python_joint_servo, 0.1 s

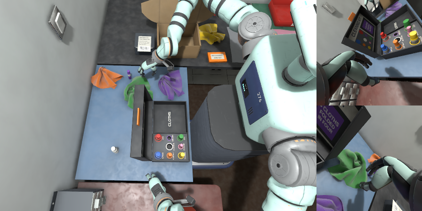R joints 70 75 -81 125 59 -68 96, 462 -222 124, -1 0 -100, 99 11 -1, 35, tips 13 16 104, 18 63 106, 3 63 105. L joints 16 58 -5 115 104 -87 0, 422 288 131, 1 0 -100, -57 82 -1, 40, tips 13 -13 105, 18 -66 106, 3 -66 105. Torso joints 267. Base. Camera 429 262 870, -2 -39 -92, -100 1 2
right.servo_j([1.222, 1.314, -1.405, 2.189, 1.037, -1.186, 1.674])
right.gripper.move(0.035)
right.move_thumb(0.013, 0.016, 0.104)
right.move_index(0.018, 0.063, 0.106)
right.move_middle(0.003, 0.063, 0.105)
left.servo_j([0.276, 1.019, -0.090, 2.013, 1.817, -1.519, 0.004])
left.gripper.move(0.040)
left.move_thumb(0.013, -0.013, 0.105)
left.move_index(0.018, -0.066, 0.106)
left.move_middle(0.003, -0.066, 0.105)
torso.move(0.267)
base.move(0.000, 0.000, 0.000)

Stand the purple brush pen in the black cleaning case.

right.servo_j([1.222, 1.323, -1.399, 2.055, 1.074, -1.088, 1.552])
right.move_middle(0.003, 0.062, 0.105)
left.gripper.move(0.041)
left.move_index(0.018, -0.065, 0.106)
